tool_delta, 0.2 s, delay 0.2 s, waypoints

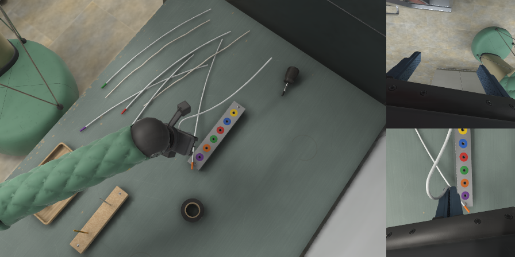R 6 1056 282, 41 88 23, 85 -28 -45, 2. L -223 815 1036, 0 100 0, -71 0 -71, 110. Camera 1135, 2 96 28, 100 -2 0

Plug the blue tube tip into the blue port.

R538527520499519530498 L500500500500500500500
